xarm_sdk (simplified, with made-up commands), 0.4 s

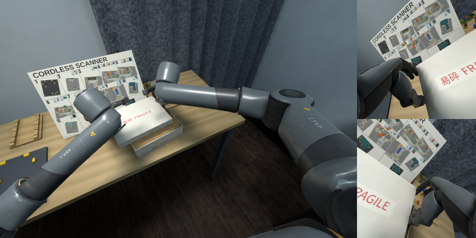R 690 -58 120, 1 -5 -100, 97 23 0, 36, tips 15 11 123, 27 83 125, 6 44 74, -13 40 66. L 586 171 126, -1 1 -100, -87 -49 0, 57, tips 14 -10 123, 27 -83 125, 6 -84 125, -13 -41 66. Base. Camera 128 -17 610, 65 -15 -74, -22 -97 0
right.set_servo_cartesian([690.4, -58.4, 119.7, 179.9, 2.9, 103.4])
right.set_gripper_position(318)
right.move_thumb(15.3, 11.2, 123.0)
right.move_index(26.9, 83.4, 124.6)
right.move_middle(5.6, 43.8, 74.0)
right.move_ring(-13.1, 40.3, 65.9)
left.set_servo_cartesian([585.8, 170.5, 125.6, 179.9, 0.5, -60.9])
left.set_gripper_position(507)
left.move_thumb(14.3, -10.1, 123.3)
left.move_index(26.9, -83.3, 124.8)
left.move_middle(5.6, -84.4, 124.7)
left.move_ring(-13.2, -40.7, 65.7)
base.move(0.0, 0.0, 0.0)

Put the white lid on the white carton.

right.set_servo_cartesian([687.6, -59.1, 119.8, 179.8, 2.9, 103.9])
right.set_gripper_position(332)
right.move_thumb(16.5, 10.4, 123.3)
right.move_index(26.7, 83.4, 124.6)
right.move_middle(5.6, 43.8, 73.3)
right.move_ring(-13.2, 40.3, 65.5)
left.set_servo_cartesian([586.0, 159.8, 124.3, 179.6, 0.2, -61.4])
left.set_gripper_position(522)
left.move_thumb(16.9, -9.5, 123.6)
left.move_index(26.8, -84.8, 124.8)
left.move_middle(5.6, -84.0, 124.7)
left.move_ring(-13.2, -40.6, 64.9)
base.move(-0.1, 0.0, 0.0)
